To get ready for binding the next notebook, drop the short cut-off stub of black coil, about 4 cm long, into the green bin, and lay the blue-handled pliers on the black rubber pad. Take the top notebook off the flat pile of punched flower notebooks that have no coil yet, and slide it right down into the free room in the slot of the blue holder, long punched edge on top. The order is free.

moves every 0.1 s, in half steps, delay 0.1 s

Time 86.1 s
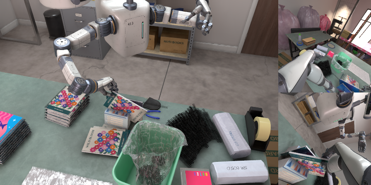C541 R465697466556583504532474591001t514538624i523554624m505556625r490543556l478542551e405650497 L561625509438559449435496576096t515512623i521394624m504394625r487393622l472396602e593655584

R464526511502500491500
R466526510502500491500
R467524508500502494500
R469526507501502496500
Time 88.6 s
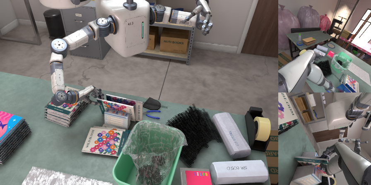C541 R446714473570571502530468590018t515530624i523562625m506563625r490542560l479539554e399655503 L561625509438559449435496576096t515512623i521394624m504394625r487393622l472396602e593655584

R499494496r500500502l501500502
R496480495m501500500r500500502
R494466493r500500502l500500502
R497458489r500500502l500500502
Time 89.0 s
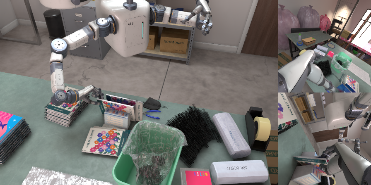C541 R446712472570571502530468590018t515530624i524563625m506563625r490541564l479539557e399654504 L561625509438559449435496576096t515512623i521394624m504394625r487393622l472396602e593655584

R503454482
R515450473r500499501
R523452466r500499501
R518470476
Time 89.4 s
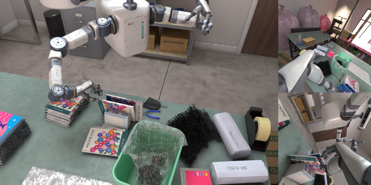C541 R447702468570571502530468590018t515530624i524563625m507563625r490541565l479539559e399653503 L561625509438559449435496576096t515512623i521394624m504394625r487393622l472396602e593655584

R508490491
hold
hold
R519500492497510511500
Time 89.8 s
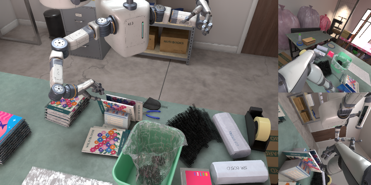C541 R449698465570571502530468590018t515530624i524563625m507563625r490540566l479539559e401652501 L561625509438559449435496576096t515512623i521394624m504394625r487393622l472396602e593655584

R535500483496520522500
R542498481495526526500
R540498482496526528500e492484507
R542498481494526529500e496484501
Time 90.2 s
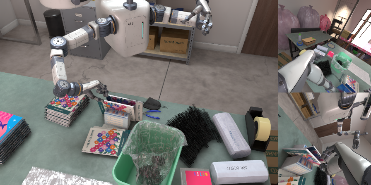C541 R455698462560580493544474586018t515530624i524563625m507563625r490540566l479539559e400651502 L561625509438559449435496576096t515512623i521394624m504394625r487393622l472396602e593655584

R544500479495526526500e501490498
R542500479495526526500e508492491
R542500479495524526500e513488488 Le502498499
R542498481495524526500
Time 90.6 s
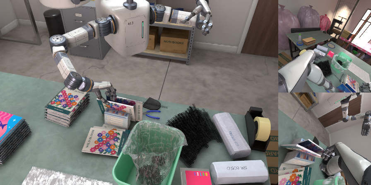C541 R463699457539590480564489576018t515530624i524563625m507563625r490540566l479539559e400648502 L561625509438559449435496576096t515512623i521394624m504394625r487393622l472396602e593655585

R544498480496526528500
R544500479495526526500
R542502479495526526500
R542502481495524526500
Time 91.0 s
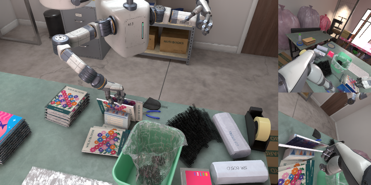C541 R472699452516595472577506563018t515530624i524563625m507563625r490540566l479539559e406645497 L561625509438559449435496576096t515512623i521394624m504394625r487393622l472396602e593655584

R544504479493524527500
R544508479494526529500
R544514480495526526500
R545522484495526526500
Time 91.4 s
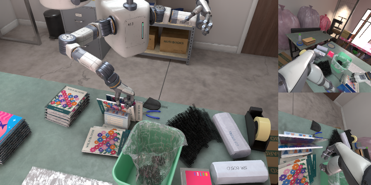C541 R480700447490594468584525548018t515530624i524563625m507563625r490540566l479539559e416641491 L561625509438559449435496576096t515512623i521394624m504394625r487393622l472396602e593655585

R544532487495526526500
R543546491495526526500
R544560495495524526500
R542572500495522525500
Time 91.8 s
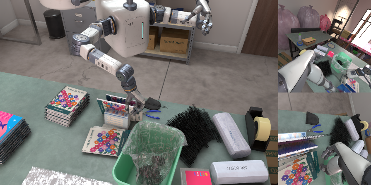C541 R489707444465589470585544530018t515530624i524563625m507563625r490540566l479539559e433638485 L561625509438559449435496576096t515512623i521394624m504394625r487393622l472396602e593655585

R537578504496520522500
R526576503498514513500
R515570502498506507500
R507564502
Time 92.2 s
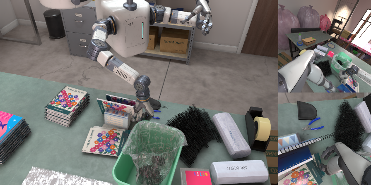C541 R496722445447581474580558517018t515530624i524563625m507563625r490540566l479539559e450645483 L561625509438559449435496576096t515512623i521394624m504394625r487393622l472396602e593655584

R504558501
R500536500
R500512500
hold
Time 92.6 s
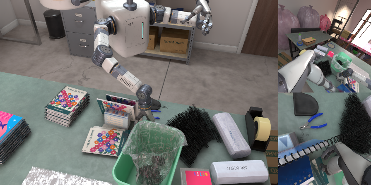C541 R497734445446580474579559517018t515530624i524563625m507563625r490540566l479539559e454651483 L561625509438559449435496576096t515512623i521394624m504394625r487393622l472396602e593655585

hold
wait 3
R500498500
hold
hold
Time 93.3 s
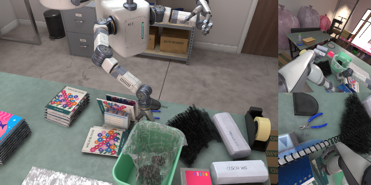C541 R497734445446580474579559517018t515530624i524563625m507563625r490540566l479539559e454651483 L561625509438559449435496576096t515512623i521394624m504394625r487393622l472396602e593655585

hold
R500514500
R500528500
R500530500
R499524498
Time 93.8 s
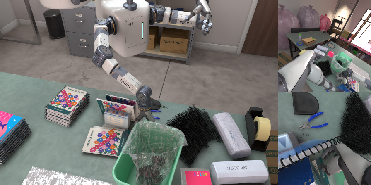C541 R497737445446580474579558517018t515530624i524563625m507563625r490540566l479539559e455653483 L561625509438559449435496576096t515512623i521394624m504394625r487393622l472396602e593655585

R497518497
R493512496
R488508495
R483504493
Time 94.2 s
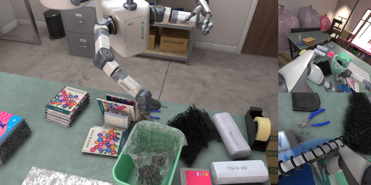C541 R496741444446580474579559516018t515530624i524563625m507563625r490540566l479539559e456656484 L561625509438559449435496576096t515512623i521394624m504394625r487393622l472396602e593655585

R483500491
R481498491
R483496491m499499500
R488490493
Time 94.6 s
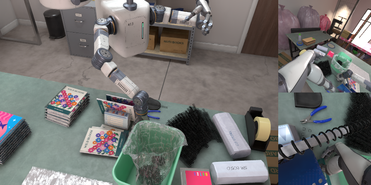C541 R492741443446580474579558517019t515530624i524564625m507564625r490540566l479539559e453656483 L561625509438559449435496576096t515512623i521394624m504394625r487393622l472396602e593655585

R498472499
R506452505i499499501
R502430506i500499500
R492416509
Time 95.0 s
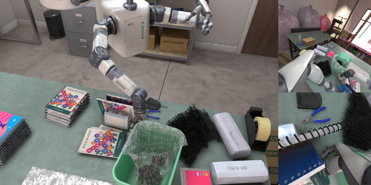C541 R491736442447580473579558517018t515530624i524564625m506563625r490540566l479539559e451652483 L561625509438559449435496576096t515512623i521394624m504394625r487393622l472396602e593655585

R486408508
R481406508
R476408505502498501500i500501500
R472410504502492501500
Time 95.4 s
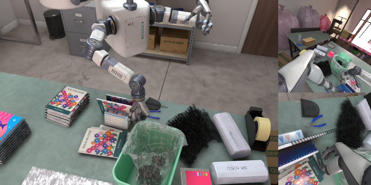C541 R489716444447580473580558517018t515530624i524563625m506563625r490540566l479539559e443641483 L561625509437559449435496576096t515512623i521394624m504394625r487393622l472396602e593655585

R463416503503482503500e464460511
R451420498506474505500e460464514
R444432496507470504500
R444444494507468504500
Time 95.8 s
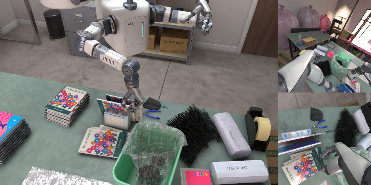C541 R481697444449580469576559527018t515530624i524564625m506563625r490540566l479539559e434633486 L561625509437559449435497576096t515512623i521394624m504394625r487393622l472396602e593654585

R443448492508466506500
R443450492508464506500
R445450491506464505500
R447454491506468505500
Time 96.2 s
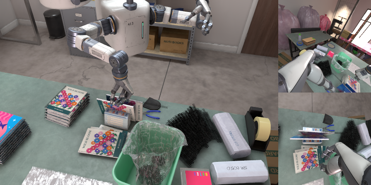C541 R469686442456581461564559549018t515530624i524564625m506563625r490540566l479539559e427630489 L561625509438559449435496576096t515512623i521394624m504394625r487393622l472396602e593654585

R467472493503480503500
hold
R500500500501500502500
hold
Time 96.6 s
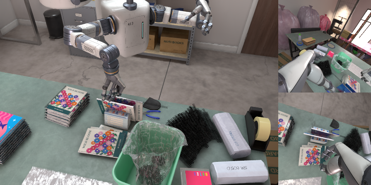C541 R462679441461581456555559560018t515530624i524564625m506563625r490540566l479539559e423629490 L561625509438559449435496576096t515512623i521394624m504394625r487393622l472396602e593654585

R500500500
Li499500500m500507500r500502500
Li497500500m500533494r500520501l501508504
Li495500500m501556473r501552487l503537506
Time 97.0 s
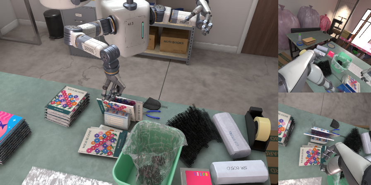C541 R462679441461581456554559560018t515530624i524564625m506563625r490540566l479539559e424629490 L561625509438559449435496576096t515512623i521394624m504398625r487395622l472396602e593654585

Li495500500m502552456r502563458l507561486
Lm502529460r502544447l507555457
Lm501509477r502516459l505528452
Lm501503491r501502485l501504471
